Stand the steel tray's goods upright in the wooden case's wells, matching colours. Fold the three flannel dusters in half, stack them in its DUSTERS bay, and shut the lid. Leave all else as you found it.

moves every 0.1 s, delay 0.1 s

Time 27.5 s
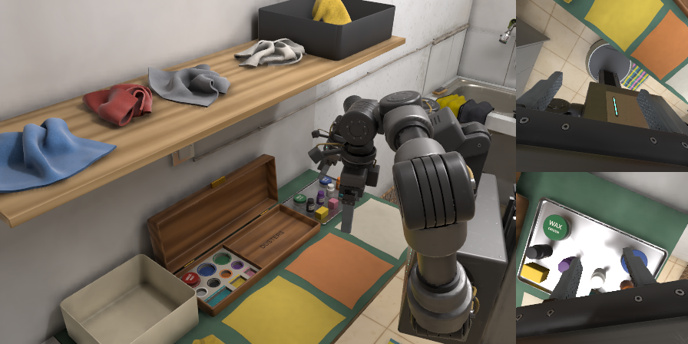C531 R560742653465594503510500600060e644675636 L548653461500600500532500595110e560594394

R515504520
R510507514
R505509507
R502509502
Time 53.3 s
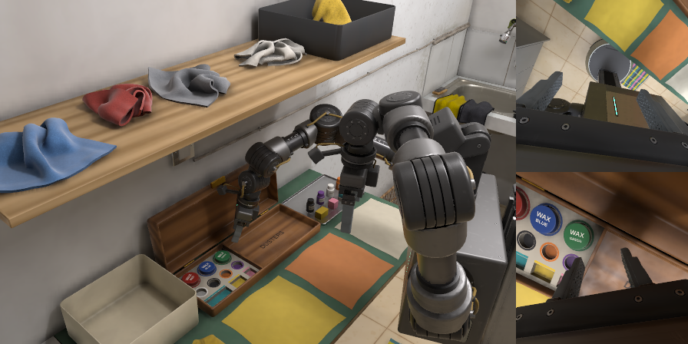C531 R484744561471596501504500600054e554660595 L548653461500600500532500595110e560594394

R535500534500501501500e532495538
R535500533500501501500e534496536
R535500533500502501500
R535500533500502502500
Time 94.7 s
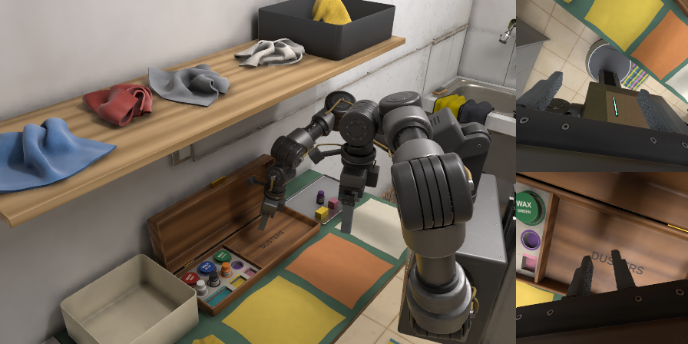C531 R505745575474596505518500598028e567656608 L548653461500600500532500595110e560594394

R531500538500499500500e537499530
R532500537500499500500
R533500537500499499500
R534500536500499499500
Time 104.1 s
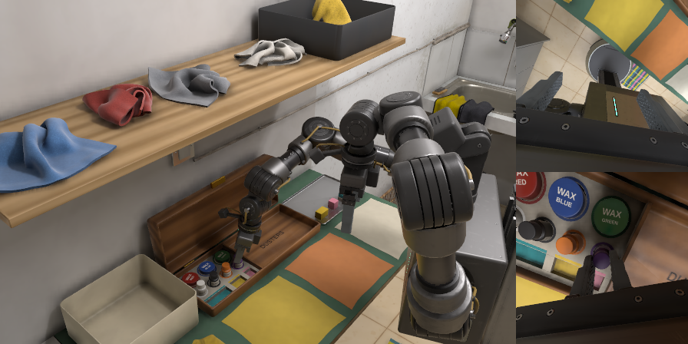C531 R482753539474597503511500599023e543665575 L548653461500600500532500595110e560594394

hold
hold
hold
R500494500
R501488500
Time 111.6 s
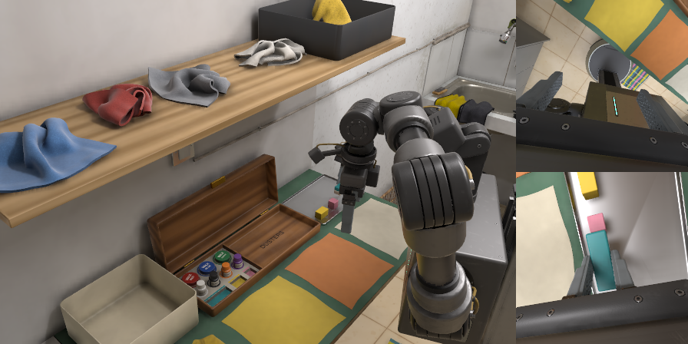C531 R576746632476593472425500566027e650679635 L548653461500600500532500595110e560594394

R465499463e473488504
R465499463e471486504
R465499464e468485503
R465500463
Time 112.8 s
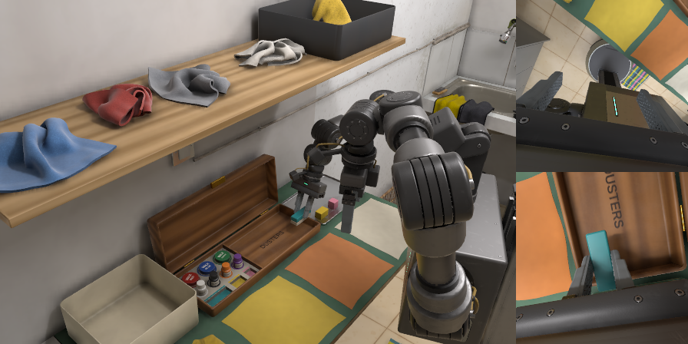C531 R533746586475593472425500566027e603666632 L548653461500600500532500595110e560594394

R467500462
R467499461e456495477
R468500461e458495475
R467499461e459498473
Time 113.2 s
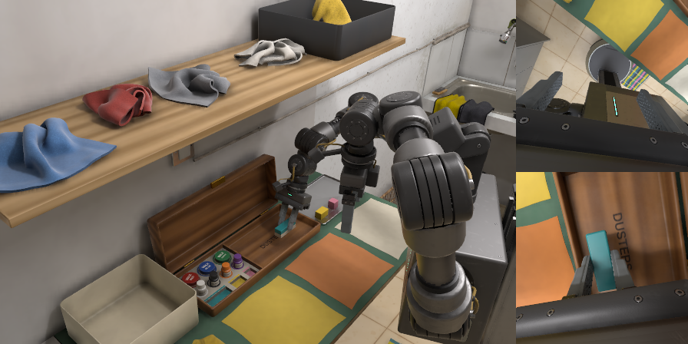C531 R517746567476593472425500566027e579664620 L548653461500600500532500595110e560594394

R468499461e461499471
R468500460e462498468
R469500460
R469499460
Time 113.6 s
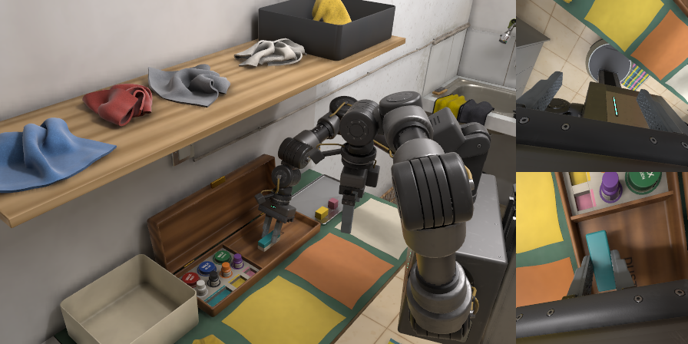C531 R503746550476593472425500566027e563663607 L548653461500600500532500595110e560594394

R470499460
R470500460
R470500460
R469499459e474500456
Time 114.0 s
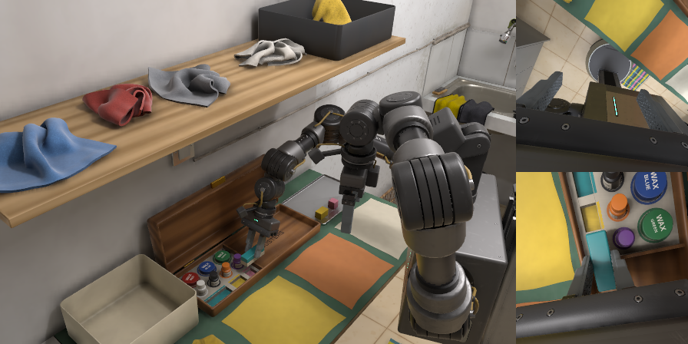C531 R490746532476593472425500566027e550665590 L548653461500600500532500595110e560594394

R470499460e477500455
R471499462e480502455
R474500467
R478500471
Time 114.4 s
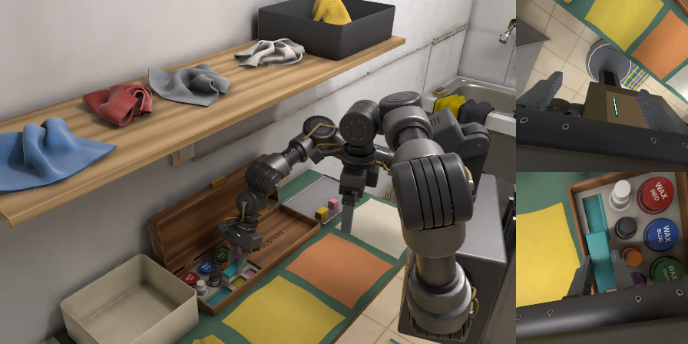C531 R478746515476593472425500566027e541666570 L548653461500600500532500595110e560594394

R483502477
R487503483
R492504490
R496506496
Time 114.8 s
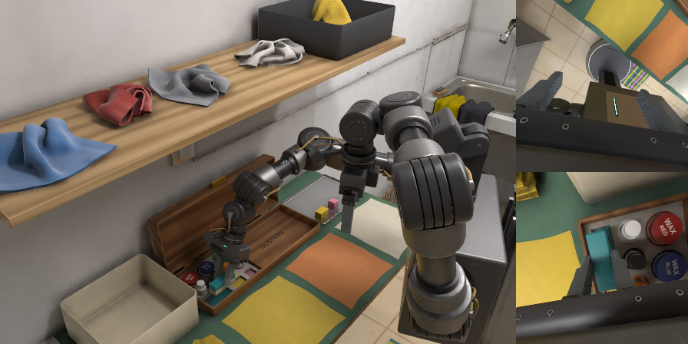C531 R471747506476593472425500566027e538668560 L548653461500600500532500595110e560594394

hold
hold
hold
hold
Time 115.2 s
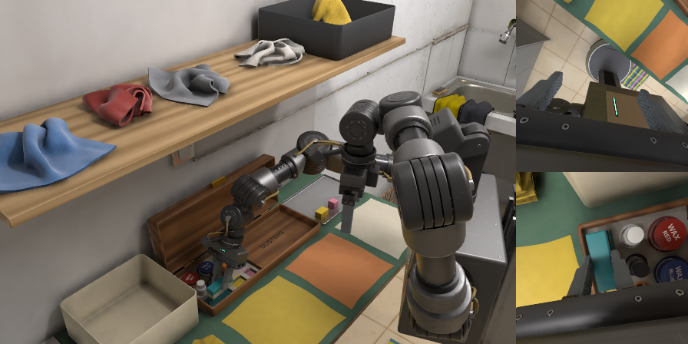C531 R470749506475593472425500566027e538669559 L548653461500600500532500595110e560594394

R500501499
R499503499
R499505500
R500505500
R501505500
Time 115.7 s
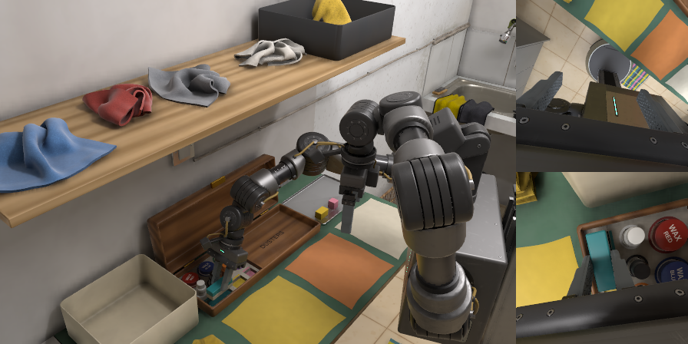C531 R470750505475593472425500566027e538670559 L548653461500600500532500595110e560594394

R500505500
R500505500
R500505500
R500506500
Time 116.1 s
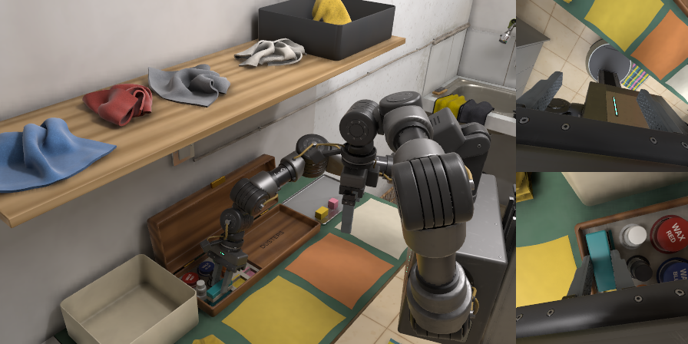C531 R470752505475593472425500566027e537672559 L548653461500600500532500595110e560594394

R500506500
R501505500
R500504500
R500505500
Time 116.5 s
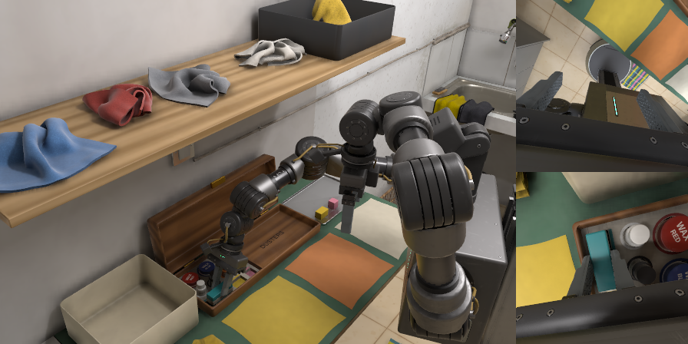C531 R470755505475593472425500566027e537673559 L548653461500600500532500595110e560594394

R500500500
hold
hold
hold
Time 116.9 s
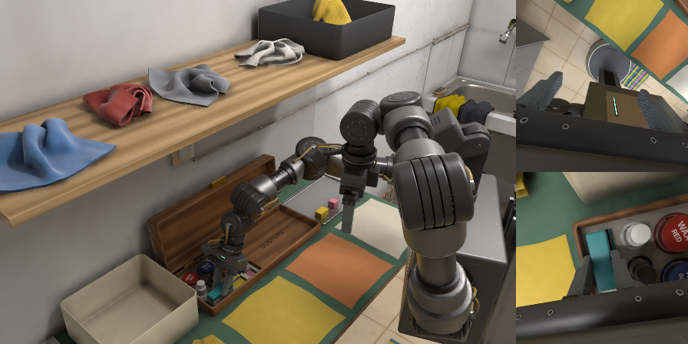C531 R470755505475593472425500566027e537673559 L548653461500600500532500595110e560594394

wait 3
R500499501
R499499501
hold
hold
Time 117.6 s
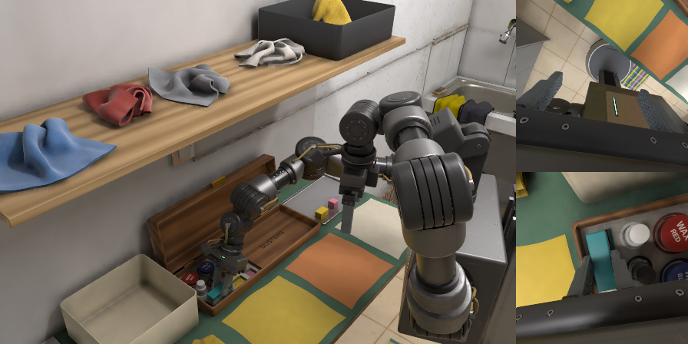C531 R470755506475593472425500566027e537673558 L548653461500600500532500595110e560594394

R500501500
R500503500
R500505500
R500506500
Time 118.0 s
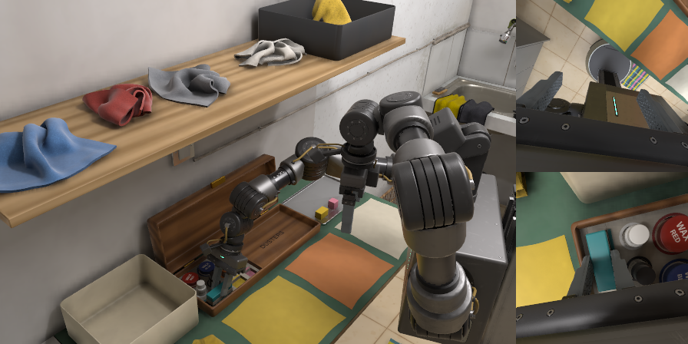C531 R470755506475593472425500566027e537674558 L548653461500600500532500595110e560594394

R500500500
hold
hold
hold
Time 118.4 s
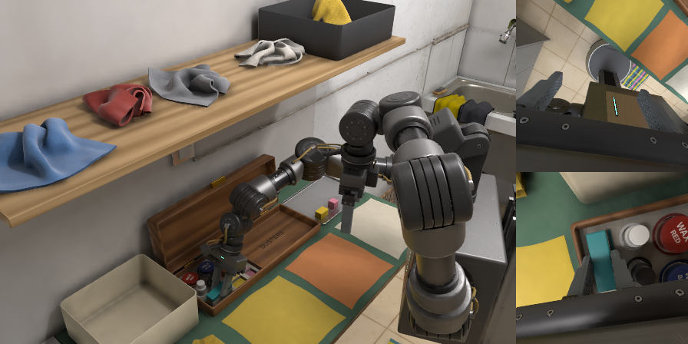C531 R470755506475593472425500566027e537674558 L548653461500600500532500595110e560594394

R501499500
hold
hold
R500499500498499502500
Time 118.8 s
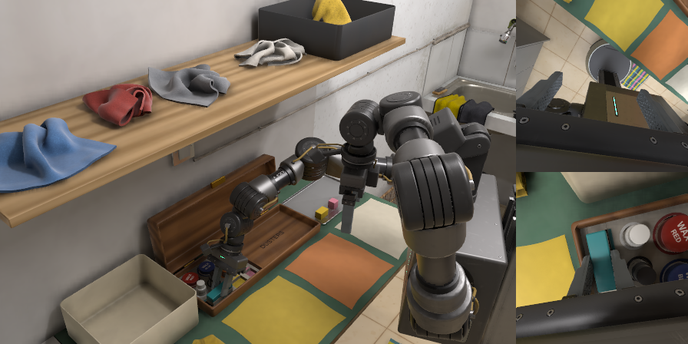C531 R470755506475593472425500566027e537674558 L548653461500600500532500595110e560594394

R500498499496499504500
R500498500496500503500
hold
R500501500
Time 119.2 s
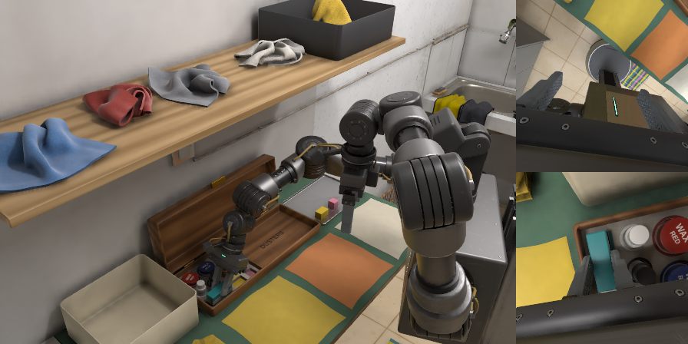C531 R470754506472590468425500566027e538675563 L548653461500600500532500595110e560594394

R501503499
R501504500
R500500500
hold
hold
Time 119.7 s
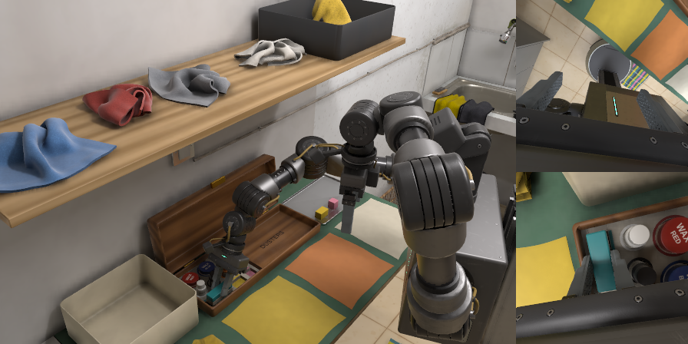C531 R470755505472590468425500566027e538675563 L548653461500600500532500595110e560594394

hold
hold
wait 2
R501500500
R501501500
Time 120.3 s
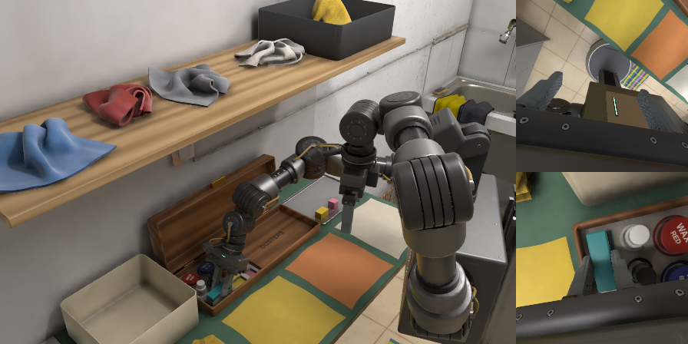C531 R470755505472590468425500566027e538675563 L548653461500600500532500595110e560594394

hold
R500502501
R500502501
R500502500
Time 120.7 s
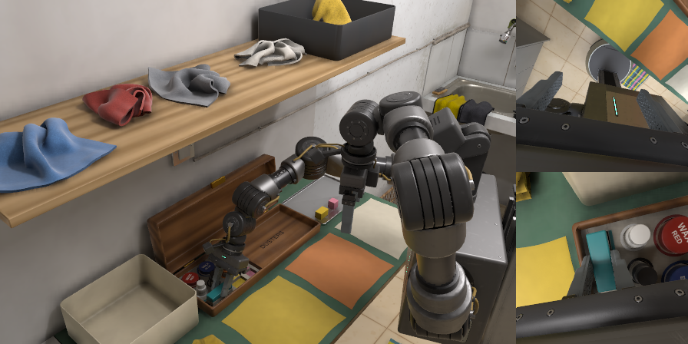C531 R470756505472590468425500566027e538676563 L548653461500600500532500595110e560594394

hold
R501501500
R501501500
R500502500
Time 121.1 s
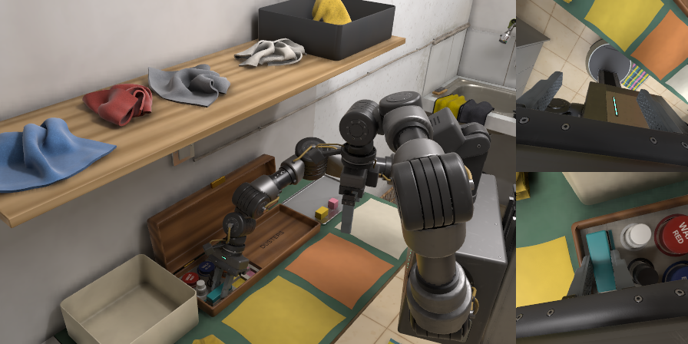C531 R470756505472590468425500566027e538676563 L548653461500600500532500595110e560594394

R500502501
hold
hold
R501501500
hold
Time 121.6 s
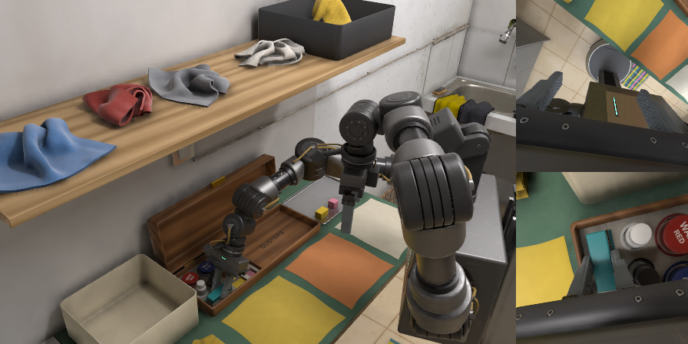C531 R470757505472590468425500566027e538677563 L548653461500600500532500595110e560594394

R500501500
hold
hold
R500500500
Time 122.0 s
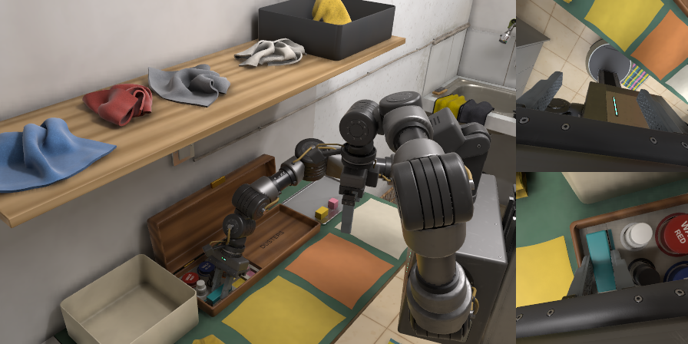C531 R470757505472590468425500566027e538677563 L548653461500600500532500595110e560594394

R500501500
R500502500
hold
R501501500
R501501500
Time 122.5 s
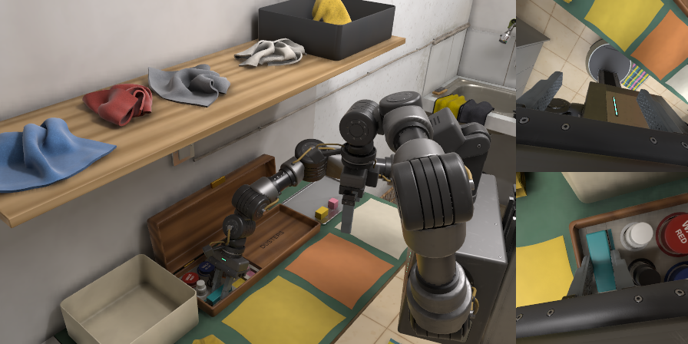C531 R470758505472590468425500566027e538677563 L548653461500600500532500595110e560594394

hold
hold
R500502500500500500510
R500502500500500500506
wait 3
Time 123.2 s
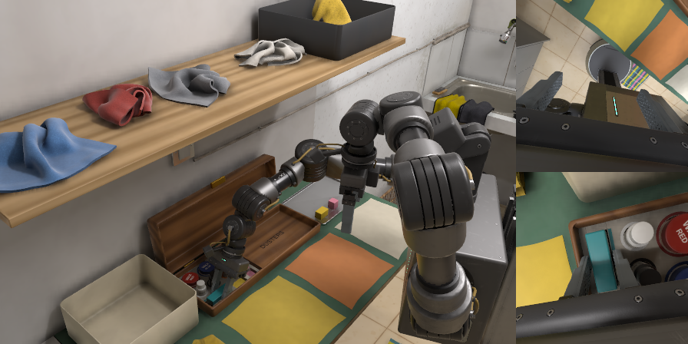C531 R470758505472590468424500566033e538678563 L548653461500600500532500595110e560594394

hold
R500494500
R500488500
R501481500
R502477501
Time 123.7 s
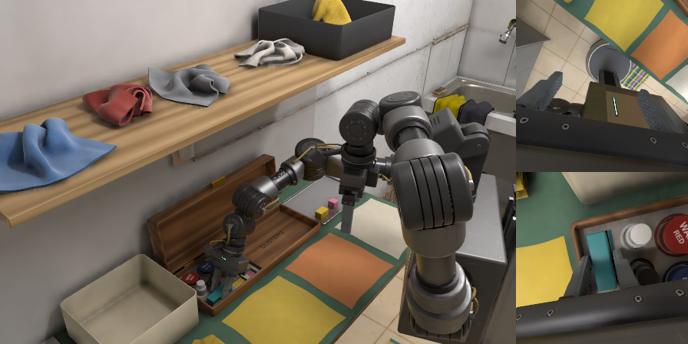C531 R470755505472590468425500566033e538675563 L548653461500600500532500595110e560594394

R504478505
R508484510
R512490516501500499500
R516495521
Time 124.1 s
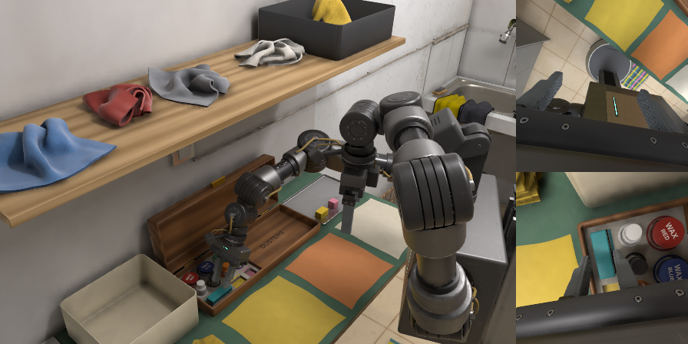C531 R472747508472590468425500566033e540670569 L548653461500600500532500595110e560594394

R521499529501500498500
R526500535e516492537
R529500538501500499500e519492539
R530500539502500498500
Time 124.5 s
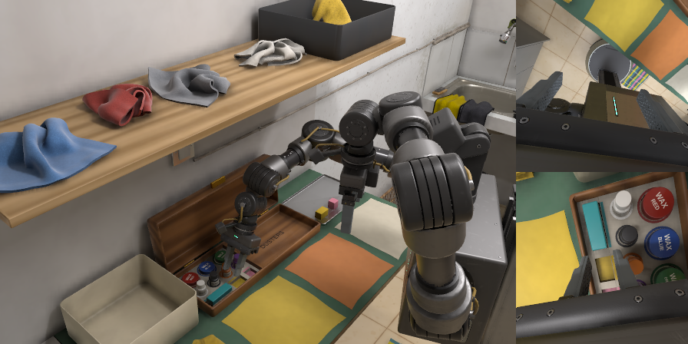C531 R480746519473591469425500566033e544668580 L548653461500600500532500595110e560594394

R530500540
R530500539501500498500
R531500539501500498500
R531500539502500498500e527495532
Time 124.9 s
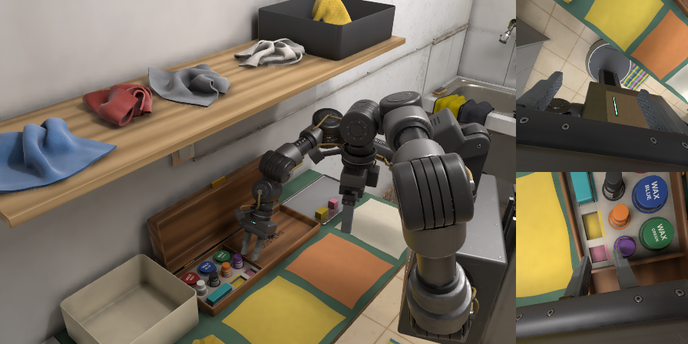C531 R494746538475593472425500566033e557666601 L548653461500600500532500595110e560594394

R531500539e529493530
R532500538501499498510
R532500538501499498500
R532500538502500498500
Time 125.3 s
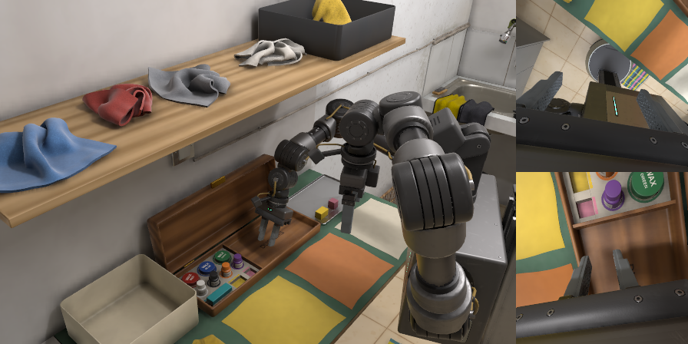C531 R508746555477594473424500565033e570665614 L548653461500600500532500595110e560594394

R532500538
R533500537502500499500
R533501537502500498500
R534500537e538499519
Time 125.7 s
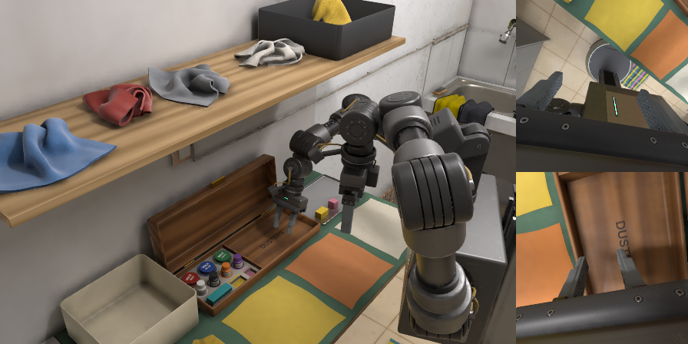C531 R522746571478595476424499566043e586665625 L548653461500600500532500595110e560594394

R534500536501500498500e540498518
R534500536e540500515
R534500536502500498500
R534500536
